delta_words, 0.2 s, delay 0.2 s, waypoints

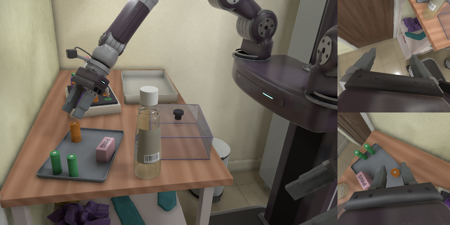R -251 341 696, -42 75 -52, -77 0 63, 41. L 224 309 322, -68 73 10, 26 11 96, 94. Camera 440, 2 43 90, 100 -5 0

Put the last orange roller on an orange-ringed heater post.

R down 3 away 1 tipaway 0 L right 0 tipaway 0
